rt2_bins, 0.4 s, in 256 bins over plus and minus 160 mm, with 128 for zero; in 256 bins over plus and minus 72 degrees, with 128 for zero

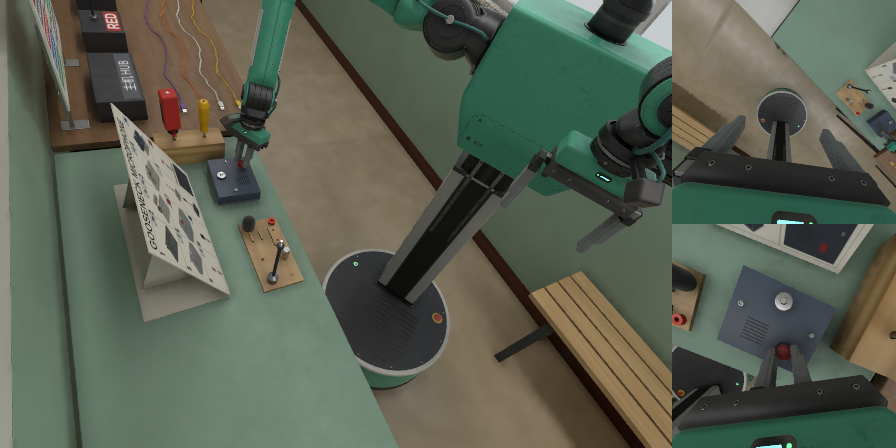R 242 -619 68, 21 -1 -98, -1 -100 1, 20. L 421 52 536, 0 0 -100, 0 -100 0, 110. Base. Camera 919 -108 866, -63 -16 -76, -51 83 25

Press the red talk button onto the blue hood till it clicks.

0 126 129 126 129 128 128 255 128 128 128 128 128 128 0 128 128 128
